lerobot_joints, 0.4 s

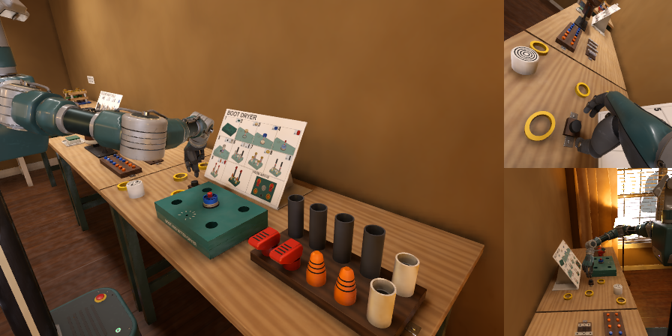R joints 70 60 -83 99 105 -53 -47, 508 -166 78, 0 0 -100, 25 97 0, 49, tips 15 15 124, 24 79 125, 6 78 125, -10 40 66, -21 39 60. Torso joints 609. Base. Camera -3 -1101 498, 60 70 -37, 74 -67 -5
{"j1.pos": 70.1, "j2.pos": 60.1, "j3.pos": -83.2, "j4.pos": 98.7, "j5.pos": 104.9, "j6.pos": -53.1, "j7.pos": -47.2, "grip.pos": 51, "thumb_x.pos": 15.0, "thumb_y.pos": 14.9, "thumb_z.pos": 124.3, "index_x.pos": 24.0, "index_y.pos": 78.9, "index_z.pos": 125.5, "middle_x.pos": 5.9, "middle_y.pos": 78.5, "middle_z.pos": 125.0, "ring_x.pos": -9.8, "ring_y.pos": 39.9, "ring_z.pos": 65.8, "little_x.pos": -21.2, "little_y.pos": 39.0, "little_z.pos": 59.6, "t1.pos": 609.4, "forward.pos": 0.0, "left.pos": 0.0, "turn_left.pos": 0.0}

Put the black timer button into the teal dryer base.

{"j1.pos": 69.1, "j2.pos": 58.9, "j3.pos": -83.5, "j4.pos": 97.9, "j5.pos": 104.0, "j6.pos": -51.9, "j7.pos": -47.1, "grip.pos": 51, "thumb_x.pos": 14.9, "thumb_y.pos": 15.2, "thumb_z.pos": 124.2, "index_x.pos": 24.0, "index_y.pos": 78.5, "index_z.pos": 125.5, "middle_x.pos": 5.9, "middle_y.pos": 78.2, "middle_z.pos": 124.9, "ring_x.pos": -9.8, "ring_y.pos": 39.8, "ring_z.pos": 65.7, "little_x.pos": -20.9, "little_y.pos": 38.9, "little_z.pos": 59.7, "t1.pos": 609.4, "forward.pos": 0.1, "left.pos": 0.1, "turn_left.pos": 0.0}
